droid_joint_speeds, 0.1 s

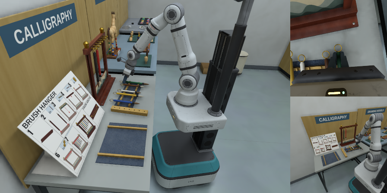R joints 32 15 129 13 17 -24, 460 -229 25, 31 -11 -94, -34 -94 0, 12. Torso joints 328. Base. Camera 507 957 687, -14 -82 -56, -99 16 2

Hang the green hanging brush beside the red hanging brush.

[-0.01, -0.09, -0.02, -0.08, 0.10, 0.10, 1.00, 0.000, 0.000, 0.000, 0.00]
